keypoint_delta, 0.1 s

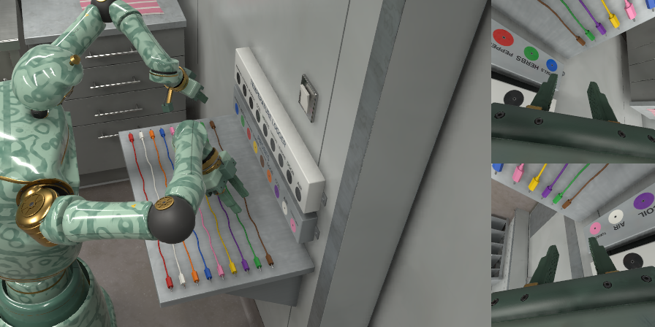R 42 1076 1001, 61 77 -20, 30 0 95, 48. L -92 1079 1432, 39 77 51, -80 0 60, 48. Base. Camera 1269, 4 69 73, 100 -5 0

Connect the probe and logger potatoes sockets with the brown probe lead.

R515525499489496488501495461 L511525509481497502476498532 B500500500
